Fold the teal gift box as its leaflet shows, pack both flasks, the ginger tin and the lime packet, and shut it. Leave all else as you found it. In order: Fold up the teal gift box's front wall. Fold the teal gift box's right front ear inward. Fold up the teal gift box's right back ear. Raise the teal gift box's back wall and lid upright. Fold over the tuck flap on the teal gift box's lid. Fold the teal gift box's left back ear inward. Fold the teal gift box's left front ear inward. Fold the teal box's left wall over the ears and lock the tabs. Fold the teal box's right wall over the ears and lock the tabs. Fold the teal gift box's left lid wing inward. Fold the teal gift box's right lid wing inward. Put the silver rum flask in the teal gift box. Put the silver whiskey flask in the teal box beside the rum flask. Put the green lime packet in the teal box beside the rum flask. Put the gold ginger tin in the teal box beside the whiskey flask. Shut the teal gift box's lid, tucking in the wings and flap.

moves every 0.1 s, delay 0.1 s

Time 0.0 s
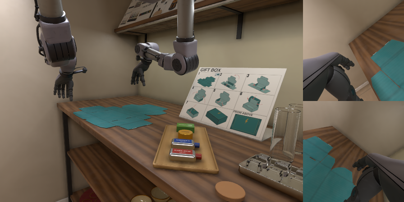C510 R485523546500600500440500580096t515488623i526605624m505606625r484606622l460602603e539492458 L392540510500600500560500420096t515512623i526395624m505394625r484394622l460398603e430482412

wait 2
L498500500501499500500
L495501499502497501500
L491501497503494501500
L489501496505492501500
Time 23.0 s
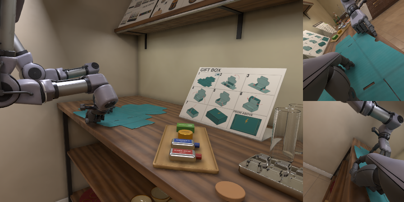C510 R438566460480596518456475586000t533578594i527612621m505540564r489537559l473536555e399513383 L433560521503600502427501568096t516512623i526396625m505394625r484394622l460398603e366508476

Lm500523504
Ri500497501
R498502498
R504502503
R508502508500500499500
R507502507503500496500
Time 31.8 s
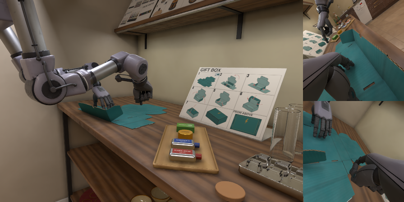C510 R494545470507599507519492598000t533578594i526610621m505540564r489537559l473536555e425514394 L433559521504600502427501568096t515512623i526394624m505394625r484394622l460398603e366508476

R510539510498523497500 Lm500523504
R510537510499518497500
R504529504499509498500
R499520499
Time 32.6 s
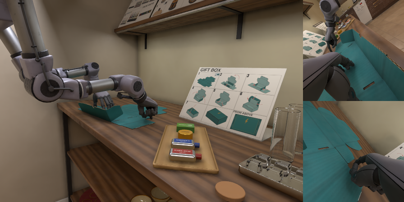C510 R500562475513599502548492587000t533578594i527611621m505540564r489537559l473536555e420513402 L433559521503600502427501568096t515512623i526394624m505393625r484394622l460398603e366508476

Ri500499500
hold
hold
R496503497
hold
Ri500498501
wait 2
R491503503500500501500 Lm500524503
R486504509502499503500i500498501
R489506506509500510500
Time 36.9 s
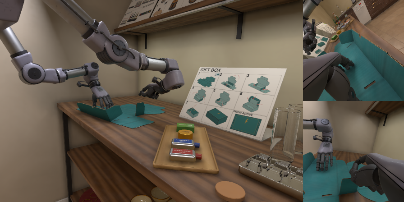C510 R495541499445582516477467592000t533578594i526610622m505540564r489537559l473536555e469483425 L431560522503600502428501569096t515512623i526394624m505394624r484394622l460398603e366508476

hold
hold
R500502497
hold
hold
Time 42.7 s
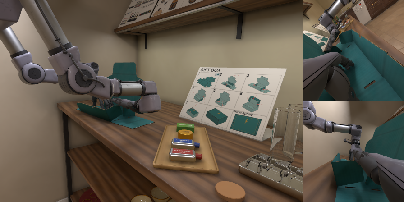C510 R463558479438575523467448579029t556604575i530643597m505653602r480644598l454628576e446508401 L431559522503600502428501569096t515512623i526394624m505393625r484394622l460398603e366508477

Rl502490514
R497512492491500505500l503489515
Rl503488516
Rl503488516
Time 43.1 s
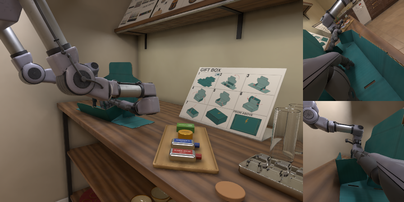C510 R463559479439575525465447577029t556604575i530643597m505653602r480645597l454629576e446508400 L431559522503600502428501569096t515512623i526394624m505393625r484394622l460398603e366508477

R496512492l503487516
Rl503487516
Rl504484518
Rl504483519
Rl504482519
hold
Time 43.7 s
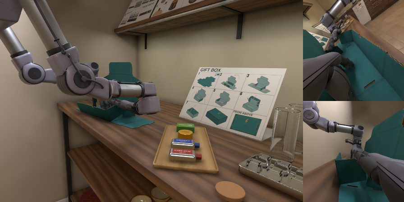C510 R463559479440576525465447577029t556604575i530643597m505653602r480645597l455626581e446508400 L431559522503600501428501569096t515512623i526394624m505393625r484394622l460398603e366508477

hold
Rl504483516
Rl504482516
Rl504482516
Rl504482515
Rl504482515
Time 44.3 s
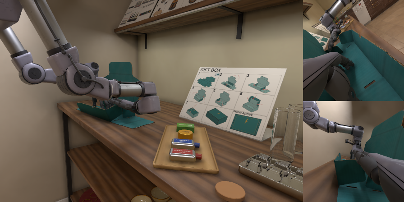C510 R463558479440576526465446576029t556604575i530643597m505653602r480645597l456621586e446508400 L431559522503600501428501570096t515512623i526394624m505393625r484394622l460398603e366508477

Rl504484514
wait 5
Rl504485514
hold
hold
Rl504484515
hold
hold
hold
L498504497502500509500
L505485502501500507500
Rl504483516 L504468501502499504500m500508502
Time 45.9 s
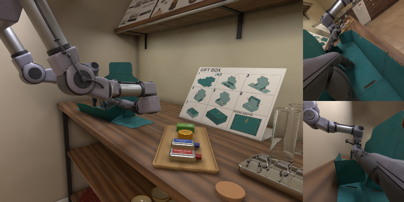C510 R463558479440576526465446577029t556604575i530643597m505653602r480645597l456623584e446508400 L431559522501600500428501569096t515512623i526394624m505394627r484394622l460398603e367508477

R495515492489501507500 L499458498501497500500m500498498
R495516491 L494463495499494495500m500493496
L493468496498491490500
L494471498496490488500m500496498
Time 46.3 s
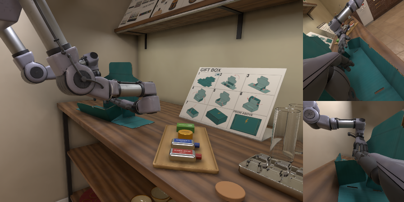C510 R463558479439575525465446577029t556604575i530643597m505653602r480645597l455623584e446508400 L432543522503600501425502566096t515512623i526394624m505398627r484394622l460398603e368507477

L495474498495490487500
Rl504481517 L496474499495490486500
L497474498494490485500
L498474497494490485500
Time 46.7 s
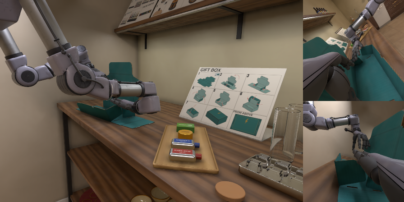C510 R463558479439575525465446577029t556604575i530643597m505653602r480645597l455623584e446508400 L432531522522597498418520553096t515512623i526394624m505394625r484394622l460398603e357511477

Rl504481516 L498474497494490485500
L499474496494490485500
L500473496494490485500
L500473496495490485500
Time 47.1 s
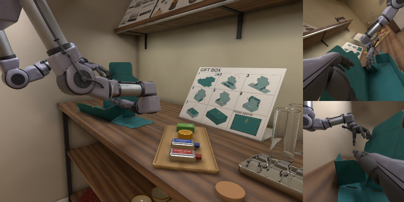C510 R463558479439575525465446577029t556604575i530643597m505653602r480645597l456621586e446508400 L433519521543590495418542538096t515512623i526394624m505394625r484394622l460398603e345513477

L502474497495490485500
L506476498494490485500
L511477500494490484500
L517481503495490485500
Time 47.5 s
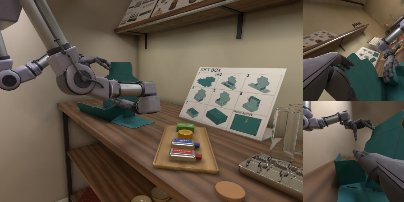C510 R463558479439575525465446577029t556604575i530643597m505653602r480645597l456621586e446508400 L435506521562578497424562522096t515512623i526394624m505394625r484394622l460398603e338514474

Rl504483515 L523485507496491486500
L530490515497493490500
Rl504483515 L532496522498496495500
Rl504483516 L527503522
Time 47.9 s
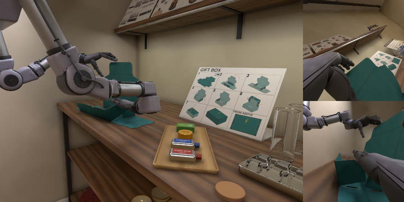C510 R463558479439575525465446577029t556604575i530643597m505653602r480645597l456622585e446508400 L446499526576565501436576508096t515512623i526394624m505394625r484394622l460398603e345514471

L520512519
L516516517
R495516491l504483516 L514516516501500500500
L509512510505503499500
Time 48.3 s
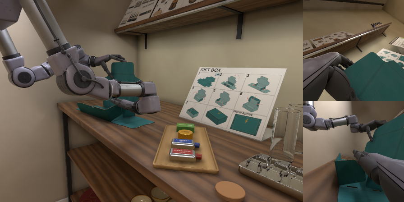C510 R463558479440575525465446577029t556604575i530643597m505653602r480645597l455623584e446508400 L457502535577563501437577507096t515512623i526394624m505394625r484394622l460398603e354511479

L504509503510505499500t499500500
L502509500513507499500i500503501
L501510499514508499500t495500500
L501510500515508499500t493500500i499507503
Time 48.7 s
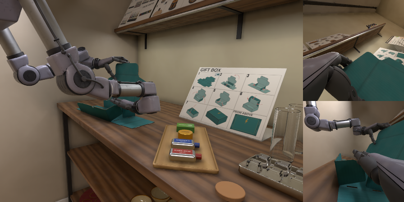C510 R463558479440575525465446577029t556604575i530643597m505653602r480645597l456623584e446508400 L461504538579561504439577519096t520512623i526389622m505394625r484394622l460398603e356509484

Rl504483515 L501511500515508499500t491501499i499509504
L498515496512509500500t491500499i499512505
Rl504482515 L495517493510509501500t492499499i499513505
Rl504482515 L494519492509509501500i499513504
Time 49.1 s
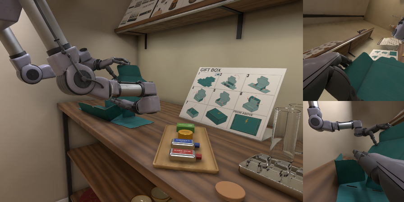C510 R463558479439575525465446577029t556604575i530643597m505653602r480645597l456622585e446508400 L461506539581559506444573539096t515512623i527389622m505394625r484394622l460398603e356508489

Rl504482515 L494520492508508501500t502500501i499511504
Rl504481516 L491522490505505501500t504501501
L489526487
L488529487i499505501
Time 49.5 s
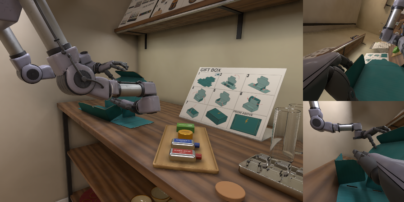C510 R463558479439575525465446577029t556604575i530643597m505653602r480645597l456621586e446508400 L459512537582558504449569551096t513513623i526397625m505394625r484394622l460398603e354508490

L487527489
L472517490i500503501
L456507492
L447501497499499504500
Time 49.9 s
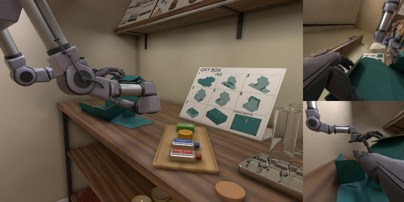C510 R463558479439576525465446577029t556604575i530643597m505653602r480645597l456621586e446508400 L453521533581558504449569551096t515512623i526394624m505394625r484394622l460398603e347510487

Rl504482516 L447500502497497507500
L450503509496495510500
Rl504483515 L453505516495493512500i500501500
Rl504483515 L453507520494492514500i500496499
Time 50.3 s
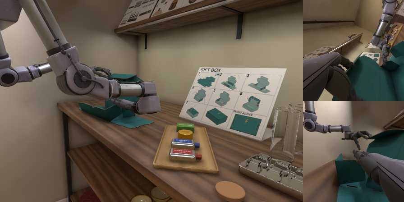C510 R463558479439575525465446577029t556604575i530643597m505653602r480645597l456622585e446508400 L431521535576565505441566547096t515512623i525400626m505390624r484394622l460398603e324509489

L456508522493492514500i501495498m500505501
L462510526493492514500i500496499m500501500
L469512531494492515500
L479515535494491515500
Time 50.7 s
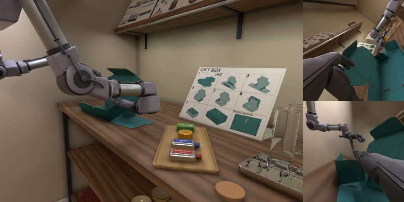C510 R463558479439575525465446577029t556604575i530643597m505653602r480645597l456622585e446508400 L413524546560580507423555533096t515512623i526395625m505394625r484394622l460398603e307501497

L488516535494492514500
L495511521496495508500
L498504505499498503500
Rl504484515
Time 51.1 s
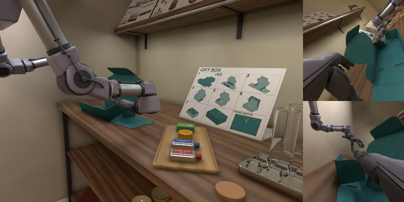C510 R463558479440576525465446577029t556604575i530643597m505653602r480645597l456622585e446508400 L407530560545589505412543520096t515512623i526395624m505394625r484394622l460398603e311499503

hold
hold
Rl504483516
Rl504482517 L498502498
L497503497
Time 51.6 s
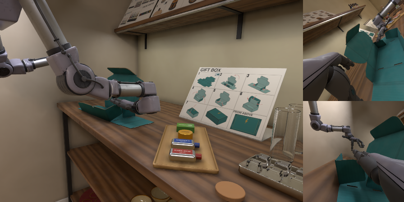C510 R463558479439575525465446577029t556604575i530643597m505653602r480645597l455623584e446508400 L407530560544590506411542520096t515512623i526395624m505394625r484394622l460398603e311499503

Rl504481517
hold
L498501498
hold
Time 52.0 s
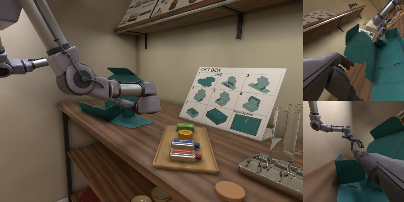C510 R463558479439575525465446577029t556604575i530643597m505653602r480645597l456622585e446508400 L406530559544590506411542520096t515512623i526395624m505394625r484394622l460398603e311499503

Lt501499500i500499500
Lt520488503i501493497m500496500r500499500
Lt550458495i502483492m500484497r499491497l500498499
Lt557430477i504469479m500471491r498484494l498492494
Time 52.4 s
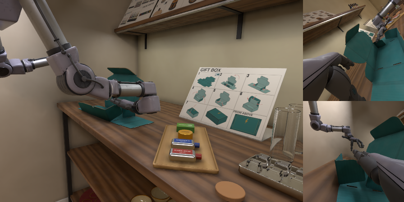C510 R463558479440575525465446577029t556604575i530643597m505653602r480645597l456622585e446508400 L406531559544590506411542520096t529505625i526392623m505391625r484393622l460398603e310499503

Lt531413458i503471478m500464482r497471483l497485488
Lt494426458l496484486
Lt479456474r499486489
Lt484483491m500495495r499495495l499495494
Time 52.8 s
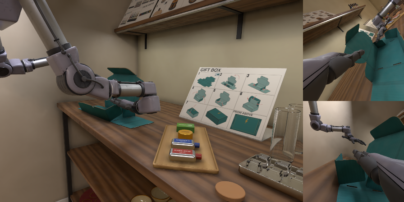C510 R463558479440575525465446577029t556604575i530643597m505653602r480645597l456622585e446508400 L406530559544590506411542520035t571408580i529363604m505353608r481363605l457383591e310499503

Lt495500503i500500499m500508506r500500501
Lt494508511i499510508m500558520r503526515l502511509
Lt487514515i498520514m500601494r507580510l511549517
Lt477517513i498518511m500590451r508597468l516579491
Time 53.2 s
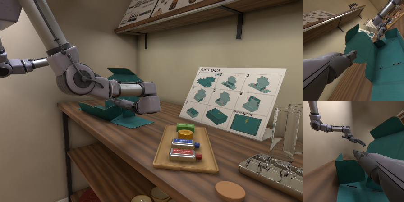C510 R463558479440575525465446577029t556604575i530643597m505653602r480645597l456622585e446508400 L406531559544590506411542520009t557405584i528371612m505391625r482379616l458388595e310499503

Rl504483514 Lt480514508i499511505m500545441r505564442l513566456
Lt486505500r501521453
Lt494504501i500501500m500500490l500504477
Rl504482515 Li500499499m500499497r500500494l500500494
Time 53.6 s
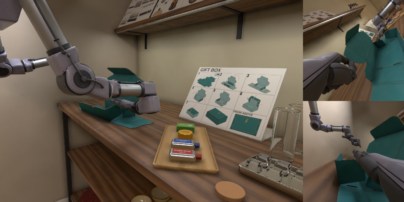C510 R463558479439575525465446577029t556604575i530643597m505653602r480645597l456621585e446508400 L406530559544590506411542520000t534419593i526390623m505460566r489464564l474465559e310499503

L500504499499499502500t499502501r500499495l500499496
L506515504497497506500t500501501
L512525508494495510500r500499498
L515529509492494512500
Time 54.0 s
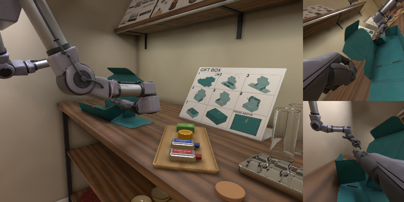C510 R463558479439575525465446577029t556604575i530643597m505653602r480645597l456621586e446508400 L408535561539592504409538516000t533422595i526393624m505459564r489463559l473464555e314501502

Rl504482515 L515530509492493514500
L516530505493493514500
Rl504482516 L517530498493494513500
Rl504483515 L517528486493494513500
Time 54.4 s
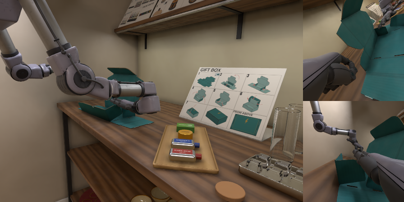C510 R463558479439576525465446577029t556604575i530643597m505653602r480645597l456621586e446508400 L415547564521598496402521503000t533422595i526393624m505459564r489462558l473464554e334504502

Rl504483515 L513524476494494512500
Rl504485515 L498517469497497507500
L484510466i500497498
Rl504484515 L484504463500500499500i500497498
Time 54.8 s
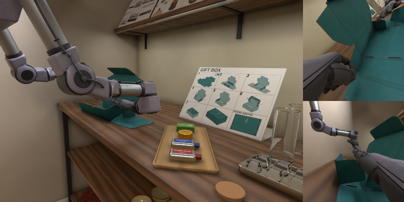C510 R463558479440576525465446577029t556604575i530643597m505653602r480645597l455624583e446508400 L417556554508599490400508496000t533422595i526393624m505459564r489462558l473464554e345507495

Rl504482517 L492498461500501497500i500496497
Rl504482516 L504493462i501496497
Rl504483515 L514491466499502498500i501495496
L525494473499502498500i501495495
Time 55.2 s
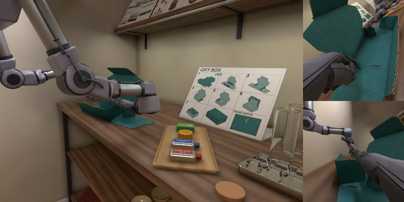C510 R463558479440575526465446577029t556604575i530643597m505653602r480645597l456623585e446508400 L416554539511599491401511497000t533422595i526394624m505459564r489462558l473464554e338512482

L532499480499501497500
L540500490i501488494
Rl504484515 L532500500500501499500i501489495
L500499501i501489495
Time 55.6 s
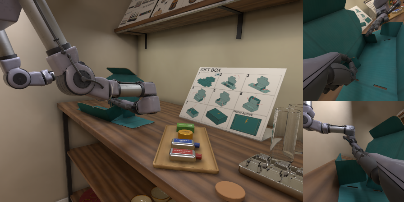C510 R463558479439575525465446577029t556604575i530643597m505653602r480645597l456622585e446508400 L430553533514598490401514498000t533422595i526392620m505459564r489462558l473464554e350512475

L470497497501502500500i501489495
L461487503503506501500i500498500
L468477509505511502500i500503502
L473476501507514503500i499508505
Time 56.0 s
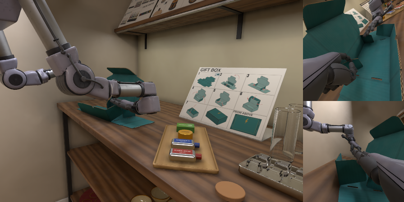C510 R463558479439575525465446577029t556604575i530643597m505653602r480645597l456623584e446508400 L421548535513599492401513505000t533422595i527382616m505459564r489462558l473464554e344513477

Rl504482516 L473481486507515504500i499507504
L471489477507515504500i500504503
Rl504482516 L471494475507514503500
L470497473507515503500
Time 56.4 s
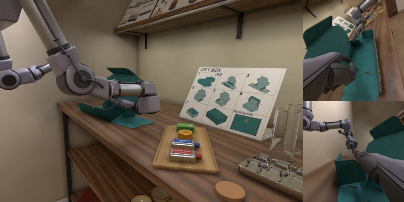C510 R463558479440575526465446577029t556604575i530643597m505653602r480645597l456622585e446508400 L409541530508600502404507527000t533422595i527389621m505459564r489462558l473464554e336513478

L471499473507515503500
L472500474507515504500
L475505476507515504500
L487520488506514503500
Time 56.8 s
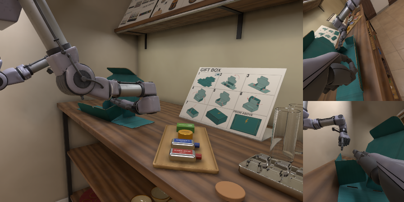C510 R463558479439575526465446577029t556604575i530643597m505653602r480645597l456622585e446508400 L397540520505599513412498548000t533422595i527389621m505459564r489462558l473464554e327514470

L499530500506513503500
L509521510504508502500
R495517492490501506500 L514507515
R496520493493501502500 L516501518
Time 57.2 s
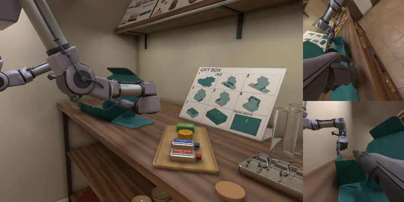C510 R463558479440576526465446577029t556604575i530643597m505653602r480645597l456622585e446508400 L398549522504598519421492560000t533422595i527389621m505459564r489462558l473464554e330514466

R497523493497501498500l504484515 L513501518
R498525494499501497500 L498504518i500501500
R498525495499501496500 L485508521500500500500
R498524496499501496500 L482513527497501500500i500502501
